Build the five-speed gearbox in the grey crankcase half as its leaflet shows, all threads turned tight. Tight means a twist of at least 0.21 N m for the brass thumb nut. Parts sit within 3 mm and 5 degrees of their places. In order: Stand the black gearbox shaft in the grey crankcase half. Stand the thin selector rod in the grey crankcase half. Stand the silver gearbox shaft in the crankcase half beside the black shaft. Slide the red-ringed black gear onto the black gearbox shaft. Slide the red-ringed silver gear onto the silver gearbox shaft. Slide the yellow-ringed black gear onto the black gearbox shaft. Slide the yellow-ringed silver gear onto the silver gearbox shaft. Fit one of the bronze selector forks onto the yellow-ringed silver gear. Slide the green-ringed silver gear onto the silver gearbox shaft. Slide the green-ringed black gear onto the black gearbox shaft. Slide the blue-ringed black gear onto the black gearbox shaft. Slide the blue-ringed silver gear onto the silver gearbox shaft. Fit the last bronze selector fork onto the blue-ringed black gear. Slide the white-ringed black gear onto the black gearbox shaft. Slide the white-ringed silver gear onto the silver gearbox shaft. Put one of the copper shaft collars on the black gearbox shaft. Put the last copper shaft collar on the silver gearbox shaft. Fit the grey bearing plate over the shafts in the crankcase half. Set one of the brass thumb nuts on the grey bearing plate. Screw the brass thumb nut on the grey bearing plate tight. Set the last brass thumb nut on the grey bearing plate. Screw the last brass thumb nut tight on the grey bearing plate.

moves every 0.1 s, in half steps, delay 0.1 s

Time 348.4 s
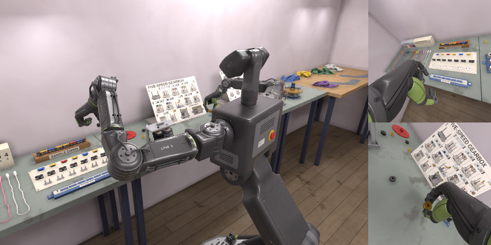C524 R533659655500600501407500537020t515527624i524561626m507562625r490543556l478542551e621606608 L404608481504599517598500481023t517480607i516427608m506456574r490460566l478461560e454599406

B522546553
B518537544
B513525531
B507512515
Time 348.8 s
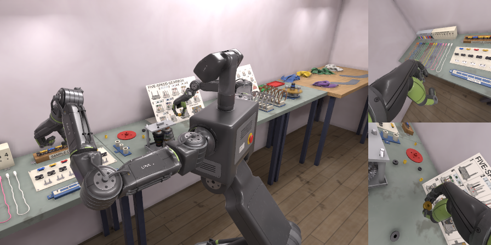C524 R486659638501600501402500522020t515527624i524561626m507562625r490543556l478542551e581606606 L387608446501598517600500497023t517480607i516427608m506456574r490460566l478461560e448599381

R508500506498500502500
hold
hold
hold
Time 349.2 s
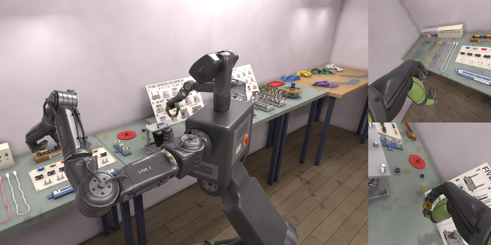C524 R480659636500600500402500520020t515527624i524561626m507562625r490543556l478542551e575606606 L386607441500599517600500499023t517480607i516427608m506456574r490460566l478461560e447599377

hold
hold
hold
hold
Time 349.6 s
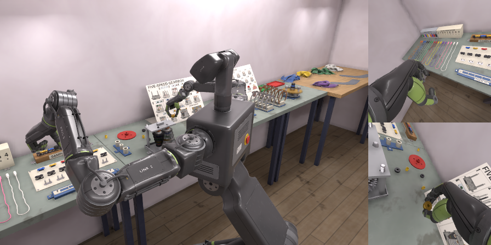C524 R479659635500600500402500519020t515527624i524561626m507562625r490543556l478542551e575606606 L385607441500599517600500499023t517480607i516427608m506456574r490460566l478461560e447599377

hold
R500474496500490500500
R496450490500480500500
R489436478500474500500
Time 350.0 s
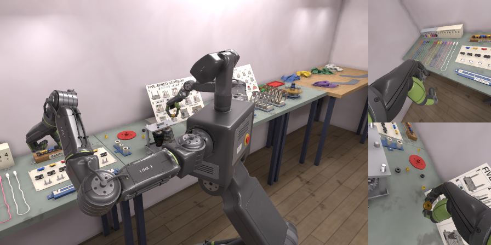C524 R480658635500600500401500517020t515527624i524561626m507562625r490543556l478542551e574606606 L386607441500599517600500499023t517480607i516427608m506456574r490460566l478461560e447599377

R485436467500468500500
R476438453500464500500
R469448441500464500500
R461460432500464500500
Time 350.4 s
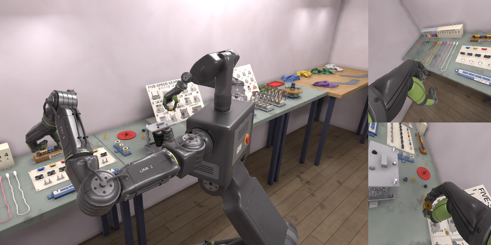C524 R476645629500600500400500494020t515527624i524561626m507562625r490543556l478542551e570604607 L386607441500599517600500499023t517480607i516427608m506456574r490460566l478461560e447599377

R457468424500464500500
R454476418500464500500e452488502
R452480414500464500500e450486500
R452488414500466500500
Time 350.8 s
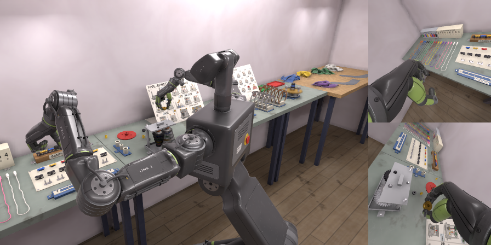C524 R467638613500600500405500467020t515527624i524561626m507562625r490543556l478542551e561602607 L385607441500599517600500499023t517480607i516427608m506456574r490460566l478461560e447599377

R452492414500466500500
R454496418500464500500
R459500422500464500500
R463506430500464500500
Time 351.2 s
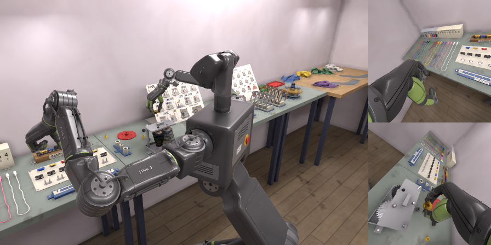C524 R456636595500600501417500444020t515527624i524561626m507562625r490543556l478542551e548601607 L385607441500599517600500499023t517480607i516427608m506456574r490460566l478461560e447600377

R467508439500464500500
R474508451500466500500e447502486
R480510463500468500500e451502486
R489510478500472502500t503522493i499489496m499490496e468504489
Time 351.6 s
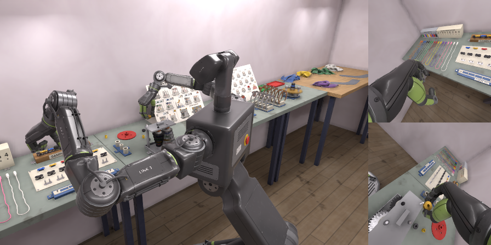C524 R448638581500600501435501424020t515527624i524561626m507562625r490543556l478542551e536602604 L385607441500599517600500499023t517480607i516427608m506456574r490460566l478461560e447599377

R496510490498478502500
R502504498500488500500
R504500500500496500500
hold
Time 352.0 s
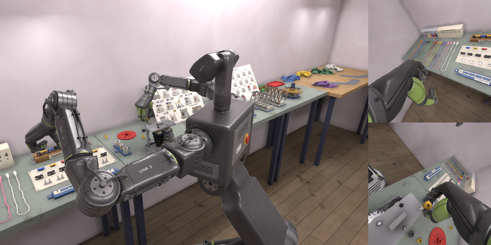C524 R446640578499600500448500415019t516527624i525561625m506562625r490543556l478542551e530603603 L385607441500599517600500499023t517480607i516427608m506456574r490460566l478461560e447599377

hold
R502498500500500500500
hold
hold
hold
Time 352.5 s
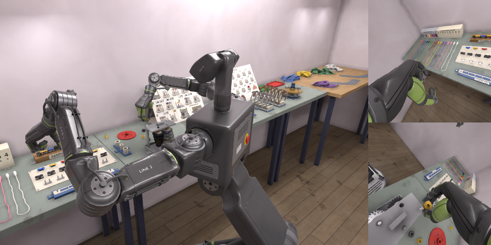C524 R446640578499600500449500414019t516527624i525561625m506562625r490543556l478542551e530603603 L385607441500599517600500499023t517480607i516427608m506456574r490460566l478461560e447599377

hold
hold
R504498502
hold
R504498502
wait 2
R502512502500500498500
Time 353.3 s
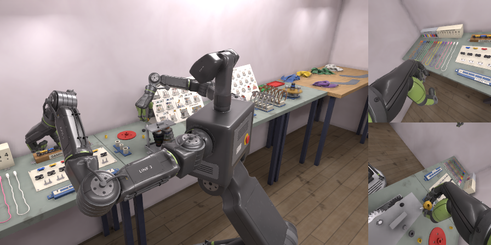C524 R447640578499600500448500414019t516527624i525561625m506562625r490543556l478542551e530603603 L385607441500599517600500499023t517480607i516427608m506456574r490460566l478461560e447599377

R502526504
R502528502500500498500
R502522502
R502520500
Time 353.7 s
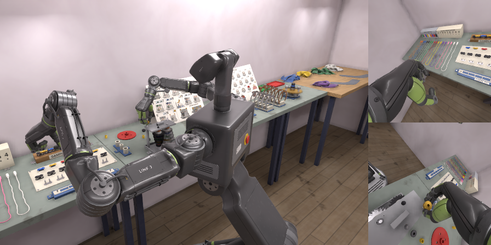C524 R446645579501600500449501414019t516527624i525561625m506562625r490543556l478542551e530605603 L385607441500599517600500499023t517480607i516427608m506456574r490460566l478461560e447599377

R504520502
R504510502
hold
hold
hold
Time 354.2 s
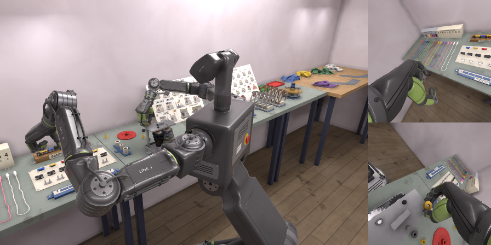C524 R446648579500600500448500414019t516527624i525561625m506562625r490543556l478542551e530607603 L385607440500599517600500499023t517480607i516427608m506456574r490460566l478461560e447599377

hold
R504502504500540500500
R506502506500580502500e563486521
R508502506500594502500
R506502506500590500500
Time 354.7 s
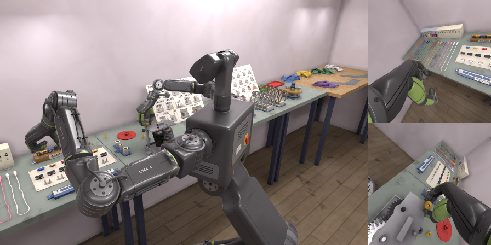C524 R446648579500600500421500438019t516528624i525561625m506563626r490543556l478542551e537606605 L385608440500599517600500499023t517480607i516427608m506456574r490460566l478461560e447599377

R506502504500586500500i497488496m500488495
R506502502500586500500 L502498502
R506504502500586500500e494512500
R506504502500592500500
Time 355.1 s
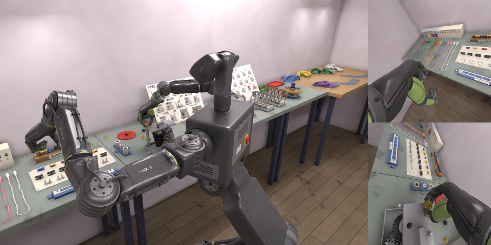C524 R446648579500600500400500497019t516529624i525562626m507564626r490543556l478542551e543602606 L385607441500599517600500499023t517480607i516427608m506456574r490460566l478461560e447599377

R506502502500600500500
R506502500500602500500
R506502500500586500500
R506502500500548500500
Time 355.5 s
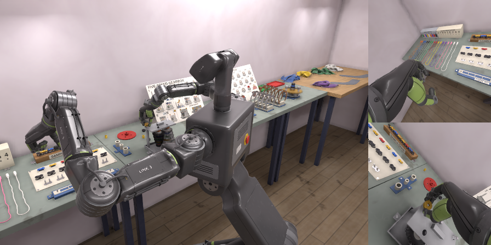C524 R446648579499600500422500562019t516528624i525562626m507564626r490543556l478542551e535603604 L385608441500599517600500499023t517480607i516427608m506456574r490460566l478461560e447599377

hold
hold
hold
hold
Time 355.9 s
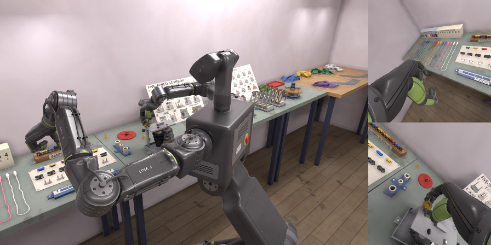C524 R446648579499600500430499572019t516528624i525562626m507563626r490543556l478542551e531603603 L385607441500599517600500499023t517480607i516427608m506456574r490460566l478461560e447599377

R506502502500542498500
R506500502500582498500
R504500500500598498500e418478458
R504500500498600500500e426446453
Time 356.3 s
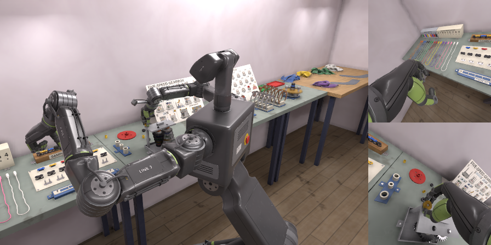C524 R446648579500600500461500592019t517528624i525562626m507563625r490543556l478542551e523603600 L385607440500599517600500499023t517480607i516427608m506456574r490460566l478461560e447599377

R504500500500600500500e430428445
R504500500500600500500e433432439
R504500500500600500500e439440435
R504500500500600500500e445450432
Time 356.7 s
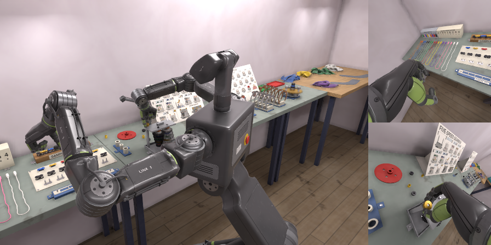C524 R446648579500600500534500594019t516528624i525562626m507563625r490543556l478542551e509590589 L385607441500599517600500499023t517480607i516427608m506456574r490460566l478461560e447599377

R502498502498598500500e447464432
R502498502498592502500
R502498500498558502500
R502498500498520500500
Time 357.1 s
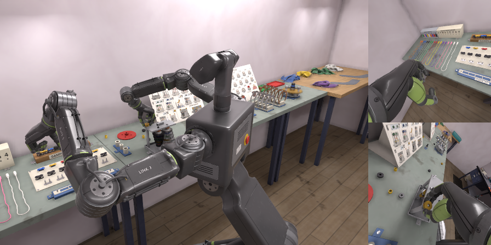C524 R446648579500600501586500551019t515528624i525561625m507563625r490543556l478542551e498584576 L385608440500599517600500499023t517480607i516427608m506456574r490460566l478461560e447599377

hold
hold
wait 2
Rt502516496i497490497m499491497
Rt501505499i499497499m500497499
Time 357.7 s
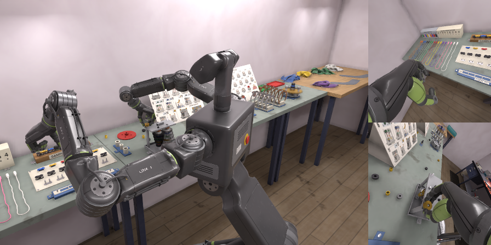C524 R446648579500600500587500549019t515528624i525561625m507563625r490543556l478542551e497585576 L385607441500599517600500499023t517480607i516427608m506456574r490460566l478461560e447599377

Rt500499500i500501500m500501500
Rt500497500i501503500m501503500
Rt500495500i500505500m500505500
Rt500491500i500511499m500509499r500498503l501498502
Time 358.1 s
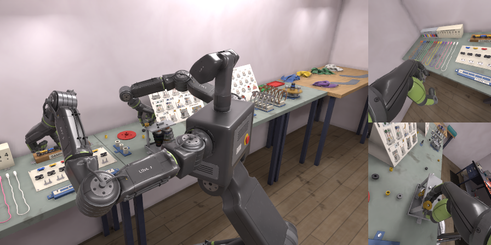C524 R446648579500600500587500549023t515526624i525564626m507565626r490543556l478542551e497585576 L385607441500599517600500499023t517480607i516427608m506456574r490460566l478461560e447599377

Rt500495500i499511499m500509499r500499503l501498505
Rt500498500i499506500m500504500r500498507l500499504
R504498502500492500500i499501500r500499504l500499503
R504500500500454500500e514478507
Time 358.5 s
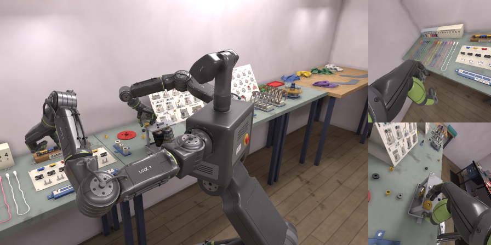C524 R446648579500600500587500549039t515520624i525574625m507574625r490542559l479540554e497585576 L385608440500599517600500499023t517480607i516427608m506456574r490460566l478461560e447599377

R504502500500414500500r500500502l500500502
R506500500502394500500i500499500l500500502
R506498502500388500500r500500502e556464540
R504498502500388500500r500500502l501500502
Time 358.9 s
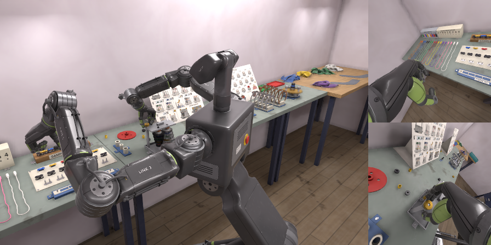C524 R446649579500600500551500586038t515520624i524573625m507573626r490541563l478539557e504579580 L385607441500598517600500499023t517480607i516427608m506456574r490460566l478461560e447599377

R504498500500390500500e570478547
R504500500500390500500r500500502
R504498502500388500500l500500501e586500552
R504500502500388500500r500499501
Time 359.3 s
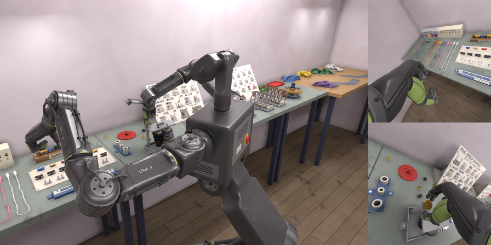C524 R446649579500600500470500595037t515520624i524573625m507573626r490541565l479539559e519575590 L385607441500598517600500499023t517480607i516427608m506456574r490460566l478461560e447599377

R504498500500392500500
R504498502500404500500e572522535
R502498502500414502500
R500498502498422500500
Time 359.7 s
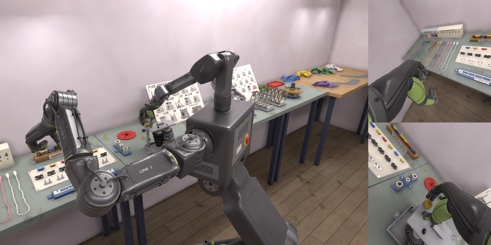C524 R447649579501600501411500546037t515520624i524573625m507573626r490540566l478539560e536578600 L386607441500599517600500499023t517480607i516427608m506456574r490460566l478461560e447599377

R502500504498426500500
R502498504500430500500
R502498502500430502500e507548514
R500498500500426502500e495570514
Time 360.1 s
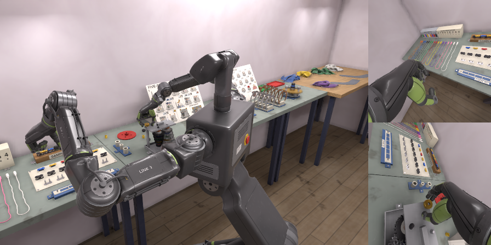C524 R447649579501600500400501499037t515520624i524573625m507573626r490540566l478539560e543584603 L385607441500599517600500499023t517480607i516427608m506456574r490460566l478461560e447599377

R502500502502424500500e484582511
R504500502500430500500t500504500i500496500m500494500e474572503
R504498500500456500500
Rt500504500i500496500
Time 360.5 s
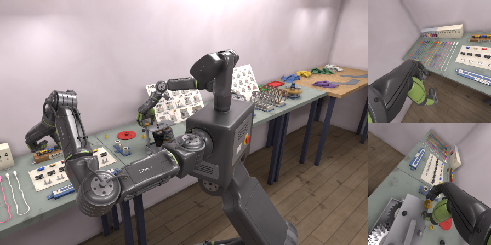C524 R447649580500600500418500443036t515521624i524572625m507572626r490540566l478539560e540599605 L385607441500599517600500499023t517480607i516427608m506456574r490460566l478461560e447599377

Rt500504500i500496500m500494499
Ri500496500m500494499
Rt499503500i500496500m500499499
Rt499504500i500495500
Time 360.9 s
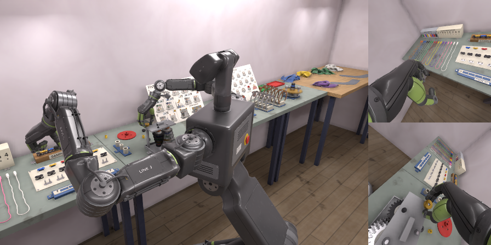C524 R447649579500600500422500437026t516526624i524567625m507567626r490540566l478539560e539600605 L385607441500599517600500499023t517480607i516427608m506456574r490460566l478461560e447599377

Ri499500500
Rt500499500i499499500
Rt501507498i499495499m499495499r500500498l500500499
Rt502515495i499490497m499491497r500500497l501500497
R502500502t502520493i498488496m499489496
Rt502519494r500500497
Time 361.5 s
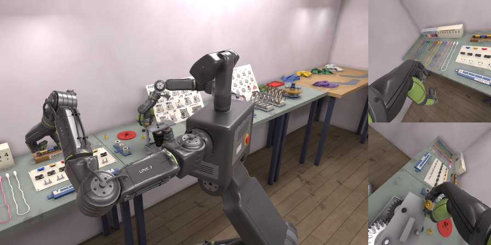C524 R447649579500600500422500438021t515529624i524565626m506566625r490540565l478539559e539600605 L385607441500599517600500499023t517480607i516427608m506456574r490460566l478461560e447599377

Rt501513497i499492498m500493498r500500497l501500498
R502498502500506502500i499492498l501500498
R502498502500534500500t501515496i499491498r500500497l500500498e520482503
R504500502500562500500t501513496i498492498m500494498r500500497l500500498
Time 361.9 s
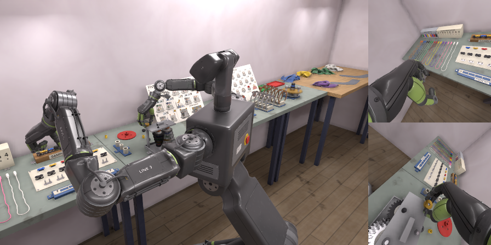C524 R447649579500600500421500439020t515529624i524565625m506565625r490540562l479539556e539600605 L385607441500599517600500499023t517480607i516427608m506456574r490460566l478461560e447599377

R504500502500574500500l500500498
R504500502498576502500t501514496i498490497m500493497r500501497l500501498e512466497
R502500502498576500500t501516495i498489497m500491497l500501498
R502500502500578500500t502519494i498488496m500490496e484466491
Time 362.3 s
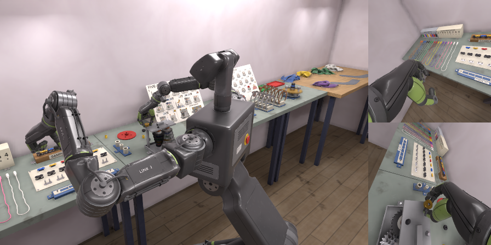C524 R447649579500600500401500484020t515530624i524565626m506565625r490540559l479540553e544593605 L385607440500599517600500499023t517480607i516427608m506456574r490460566l478461560e447599377

R502500502500584500500t502518495m500491497r499501499l500501499
R502500502500588500500i498489497l500501499
R502500502500596500500t501515495i498490497m500493497r500501499e437478477
R502498502500606500500t501518494m500492497r500502499l500501499
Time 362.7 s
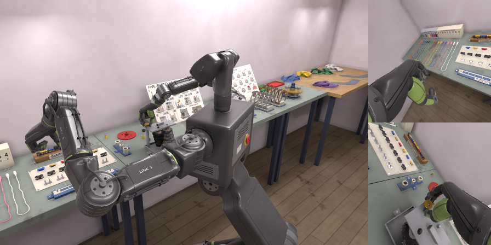C524 R447649579500600500410500543020t515530624i524565625m506565625r490541557l478541551e538588603 L385607440500599517600500499023t517480607i516427608m506456574r490460566l478461560e447599377

R502498502500612500500t501520494i498489497m500491497e408480456
R502498502500612500500t501519494m500492497
R504498502500612500500i498490497
R504498502500612500500t502521493e417500444
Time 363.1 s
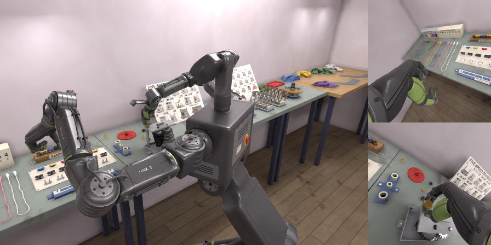C524 R446649579500600500467500594020t515529624i524564625m507564625r490543556l478542551e520584595 L385608440500599517600500499023t517480607i516427608m506456574r490460566l478461560e447599377

R504498502500612500500e423482433
R504498502500612500500e431476429
R504498502500612500500t502520493e441494437
R502496502498612502500
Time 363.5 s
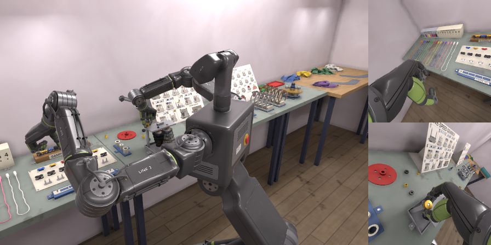C524 R446649579500600500547500588020t514529624i524564625m507564625r490543556l478542551e504582582 L385608441500599517600500499023t517480607i516427608m506456574r490460566l478461560e447599377

R504496502498580502500
R504498500498536500500
R504498500500508500500t504518494i499491497m499493497
Rt504520494m499492497
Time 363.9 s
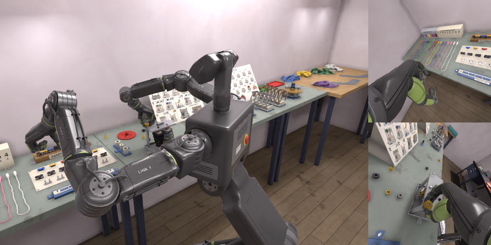C524 R446649579500600500587500548020t514529624i524564625m507565625r490543556l478542551e498585576 L385607441500599517600500499023t517480607i516427608m506456574r490460566l478461560e447599377

Rt504521494i498490497
hold
hold
Rt502513496i499493498m500495498
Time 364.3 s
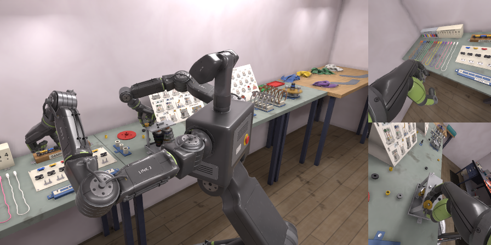C524 R446649579500600500588500548020t515529624i524564625m506564625r490543556l478542551e497586576 L385607441500599517600500499023t517480607i516427608m506456574r490460566l478461560e447599377

Rt500503499i500498499m500499499
Rt500498500i500501500m500501500
Rt500497500i500504500m500504500
Rt500494500i500507500m500507500r500500501l500500501
Rt500493500i500508500m500508500r500500503l500498504
